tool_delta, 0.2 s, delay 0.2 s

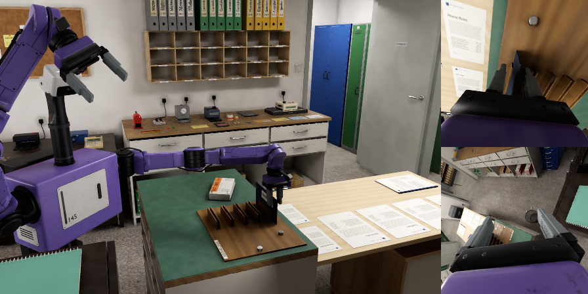R -272 106 846, 70 67 -24, -60 38 -70, 94. L 226 678 1385, 2 100 -6, -93 0 -37, 36. Base. Camera 782, 0 30 96, 100 1 0

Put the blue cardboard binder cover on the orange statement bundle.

R500500500 L498499529500501507464 B500500500
